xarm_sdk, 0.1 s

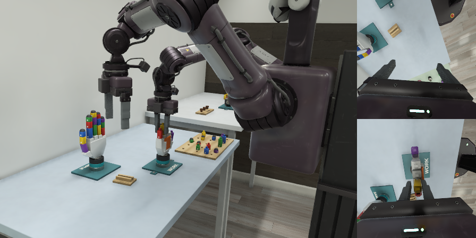R 509 9 158, 0 0 -100, -99 -14 0, 27. L 446 312 269, 0 -1 -100, -91 41 0, 110. Base. Camera -104 860 466, 52 -82 -24, -84 -54 5
right.set_servo_cartesian([508.6, 8.6, 158.2, 180.0, 0.0, -81.8])
right.set_gripper_position(208)
left.set_servo_cartesian([445.5, 311.8, 269.0, -179.9, -0.3, -114.2])
left.set_gripper_position(850)
base.move(0.0, 0.0, 0.0)

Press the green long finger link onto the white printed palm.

right.set_servo_cartesian([506.4, 8.9, 160.3, 179.9, -0.1, -81.9])
right.set_gripper_position(247)
left.set_servo_cartesian([443.6, 311.2, 269.9, -179.9, -0.3, -114.2])
base.move(-0.1, -0.1, 0.0)
